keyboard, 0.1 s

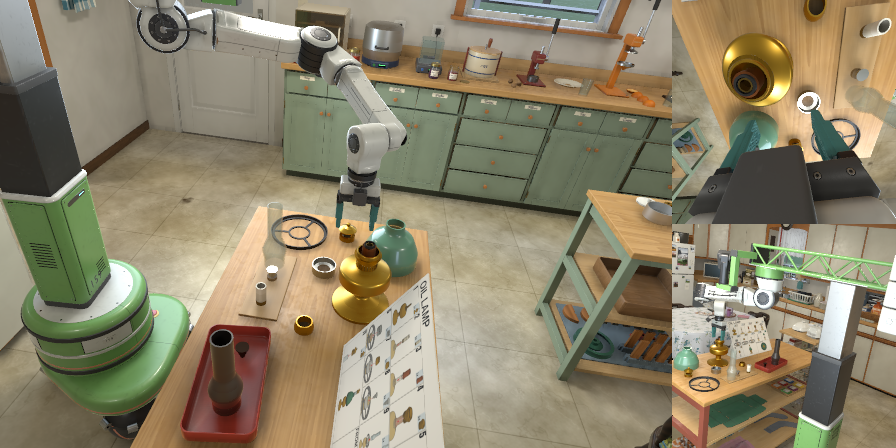R 105 618 922, 0 100 0, -100 0 3, 74. Base. Camera 840, 5 56 83, 100 -9 0

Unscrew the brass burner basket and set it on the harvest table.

> d10 r5 s16 e5
